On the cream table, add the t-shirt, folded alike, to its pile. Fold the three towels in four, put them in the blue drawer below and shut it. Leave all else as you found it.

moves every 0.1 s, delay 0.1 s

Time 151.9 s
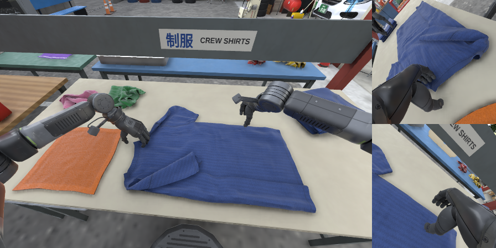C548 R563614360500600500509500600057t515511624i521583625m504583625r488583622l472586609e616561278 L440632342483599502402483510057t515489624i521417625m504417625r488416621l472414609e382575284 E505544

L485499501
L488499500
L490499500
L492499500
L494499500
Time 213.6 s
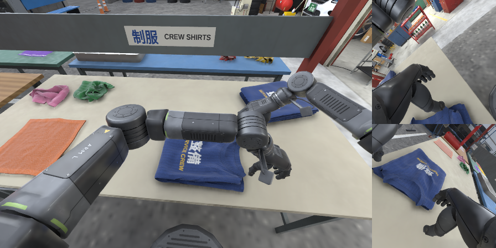C548 R567614349500600500400500509069t515505624i521589626m504589625r487590622l472591609e614566278 L563614298500600500400500509069t515496624i521411625m504411625r488411622l473411609e461570312 E505544

hold
Rm501500500
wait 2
E494500
E476498
E448495
E415491
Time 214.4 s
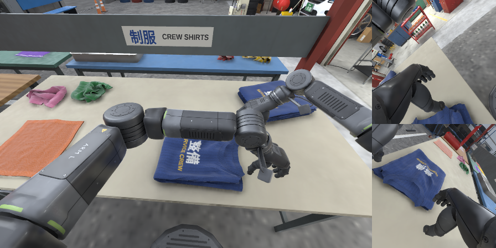C548 R564614351500600500400500506069t515505624i521589626m504589625r487590622l472591609e613566281 L561614299500600500400500506069t515496624i521411625m504411625r488411622l473411609e459570311 E503544

E385488
E362485
E346484
E339483
E341483
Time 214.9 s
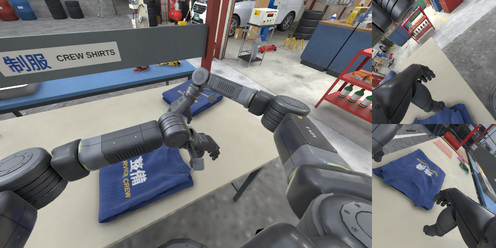C543 R473615364500600500418500442069t515505624i521589626m504589625r487590622l472591609e555568340 L503615322500600500418500442069t515496624i521411625m504411625r488411622l473411609e416572267 E464540

E354484
E376487
E403490
E437494
hold
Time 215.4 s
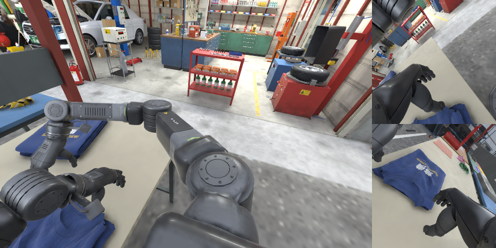C537 R391618314500600500475500403069t515505624i521589626m504589625r487590622l472591609e469571349 L441618301500600500475500403069t515496624i521411625m504411625r488411622l473411609e410574204 E424535

hold
hold
hold
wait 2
R500498499500501500500 L500498497
R497494498500504500500 L495494491500496500500
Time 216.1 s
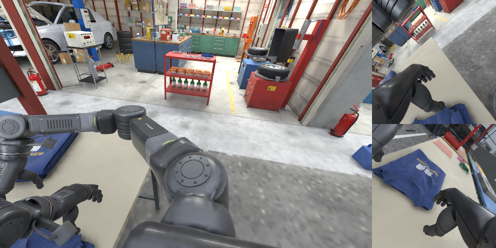C536 R385618306500600500482500402069t515505624i521589626m504589625r487590622l472591609e460571346 L436618297500600500482500402069t515496624i521411625m504411625r488411622l473411609e412574197 E420535

R493489497500508501500 L488490483500492500500
R488484495500512501500 L479484474501488500500
R485480494499516501500 L472481466501484500500
R483478493499518501500e498489500 L468479464502482501500
R484479493499518501500e498488500 L468480464501482501500
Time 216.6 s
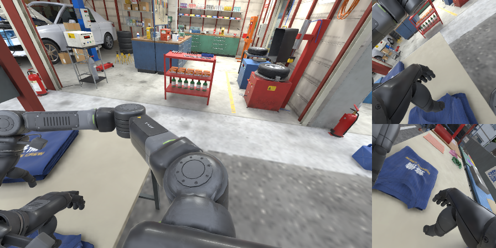C536 R379612304499600499463499407069t515505624i521589626m504589625r487590622l472591609e460568346 L425612285500600501502501400069t515496624i521411625m504411625r488411622l473411609e408571182 E420535

R485480492499518501500 L468480466501482500500
R485482492499518501500 L467481466501482500500
R485482491499518501500 L466482467501482500500
R485483490499518501500 L466484467501482500500
R486483490499518501500 L465485469501482500500
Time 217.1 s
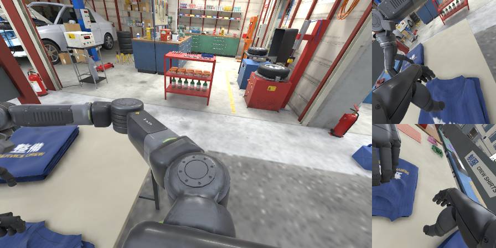C536 R370603301498600498435497424069t515505624i521589626m504589625r487590622l472591609e458563346 L407603268499600504534504406069t515496624i521411625m504411625r488411622l473411609e407567164 E420535

R487485490499518501500 L465485470501482501500e502489476
R488486489499518501500 L465486471501482501500
R489488489499518501500 L465487471500482501500
R489488488500518501500e493487494 L464488472500482501500
R489488487500518501500 L464488473500482501500
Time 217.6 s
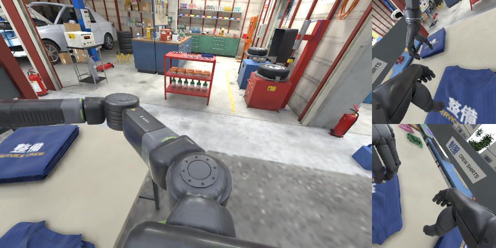C536 R363596296495600497414494449069t515505624i521589626m504589625r487590622l472591609e455558344 L389596254496600504562506422069t515496624i521411625m504411625r488411622l473411609e408562153 E420535

R489488486500518502500 L462489473501482501500
R490489486500518502500 L462490474501482502500
R490490485500518501500 L461490475501482502500
R491490484500518501500 L461490477500482501500
R491492485500518501500 L460491477500482501500
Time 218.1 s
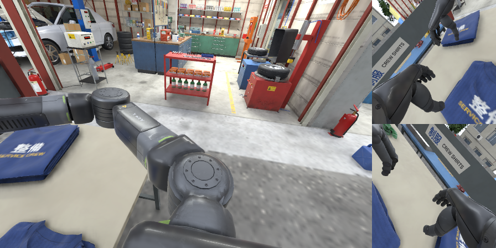C536 R357591289492600499403492479069t515505624i521589626m504589625r487590622l472591609e449553338 L368591241493600504584508446069t515496624i521411625m504411625r488411622l473411609e409560149 E420535

R491491484500519502500 L460492478500482502500e499492502
R492492483500519502500 L460493479501482502500
R493493483499517502500e484491479 L460493480501483502500
R494494486499514501500e487491481 L467494484500486501500
R496496490500511501500 L476496489500489501500
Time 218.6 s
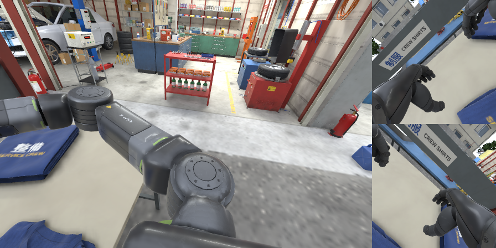C536 R352587281490599501401490511069t515505624i521589626m504589625r487590622l472591609e442548329 L347588230491600503596510475069t515496624i521411625m504411625r488411622l473411609e408557152 E420535

R499498494 L489497495500494501500
R501499498500502500500 L497499498
hold
hold
L502499500
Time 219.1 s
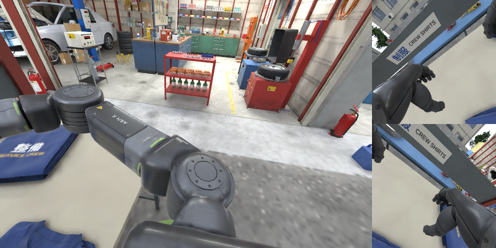C536 R351587279490599502402489518069t515505624i521589626m504589625r487590622l472591609e440548327 L342587228490599502598510482069t515496624i521411625m504411625r488411622l473411609e408557154 E420535

hold
hold
R502500501
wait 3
E501500
E514502
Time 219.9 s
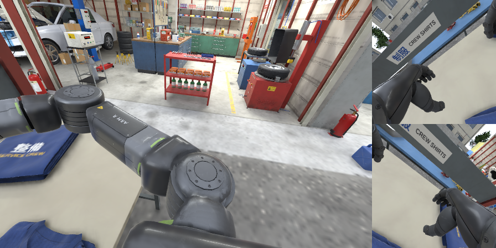C536 R352587280490599502402490518069t515505624i521589626m504589625r487590622l472591609e441548327 L342587228490599502598510482069t515496624i521411625m504411625r488411622l473411609e408557154 E420535

E539506
E571511
E603517
E630521
E649524
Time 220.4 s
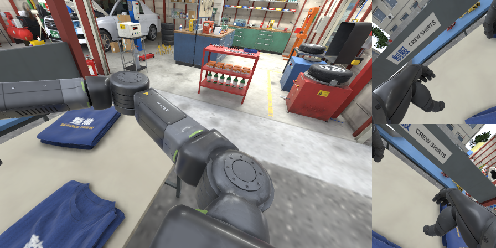C541 R382585331491599506416490553069t515505624i521589626m504589625r487590622l472591609e482546342 L354585287491599505584510447069t515496624i521411625m504411625r488411622l473411609e387555193 E442539

E658525
E657525
E645524
E625521
E596516
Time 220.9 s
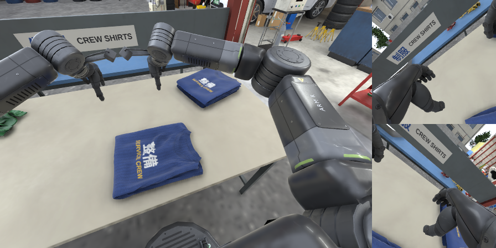C550 R492582385498599510479490597069t515505624i521589626m504589625r487590622l472591609e569543321 L440582374498599510521510403069t515496624i521411625m504411625r488411622l473411609e397551285 E488546

E562510
hold
hold
hold
hold
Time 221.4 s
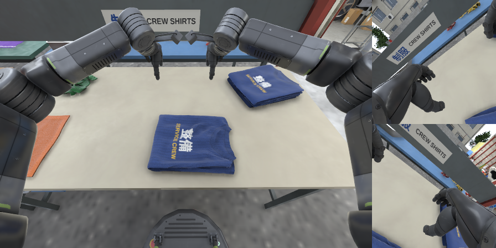C552 R525581384500599510501490599069t515505624i521589626m504589625r487590622l472591609e587542304 L473581384500599510499510401069t515496624i521411625m504411625r488411622l473411609e411551306 E500548

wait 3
B500498500
B499493500
B497487500
B495481500
B494474500
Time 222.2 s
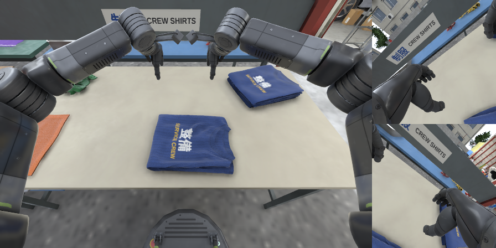C552 R526581383500599510501490599069t515505624i521589626m504589625r487590622l472591609e590542303 L473581384500599510500510401069t515496624i521411625m504411625r488411622l473411609e413550305 E500548

B493468500
B491462500
B490457500
B489452500
B488448499
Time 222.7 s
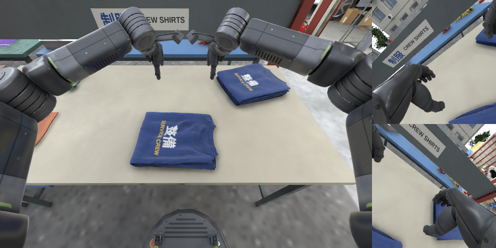C552 R526581383500599510501490599069t515505624i521589626m504589625r487590622l472591609e591542303 L473581384500599510499510401069t515496624i521411625m504411625r488411622l473411609e414550305 E500548

B487444499
B487440500
B486436500
B485434500
B485433500
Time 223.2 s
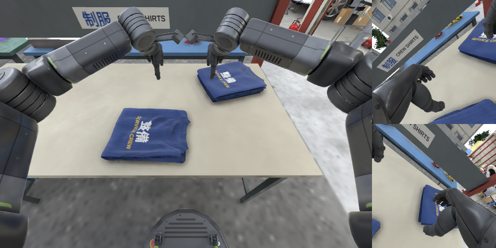C552 R526581383500599510501490599069t515505624i521589626m504589625r487590622l472591609e591542303 L473581384500599510499510401069t515496624i521411625m504411625r488411622l473411609e415551305 E500548

B484430500
B484429499
B484429499
B484429500
B484429500
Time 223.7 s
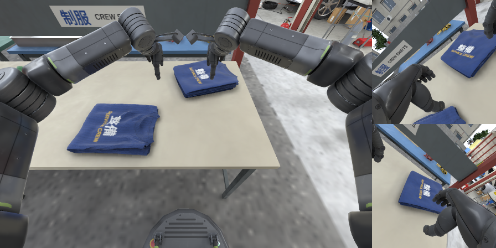C552 R526581384500599511501489599069t515505624i521589626m504589625r487590622l472591609e588542304 L473581384500599510499510401069t515496624i521411625m504411625r488411622l473411609e411551306 E500548

B484431500
B485433500
B485436500
B486438500
B487442500
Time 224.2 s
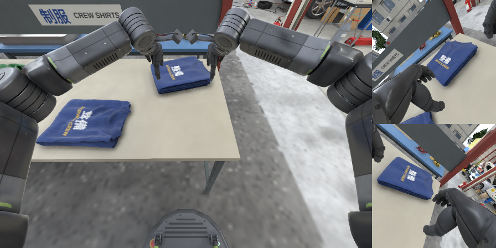C552 R525581384500599510501490599069t515505624i521589626m504589625r487590622l472591609e590542303 L473581384500599510499510401069t515496624i521411625m504411625r488411622l473411609e414551305 E500548

B488446500
B489450499
B490454499
B491460500
B492465501
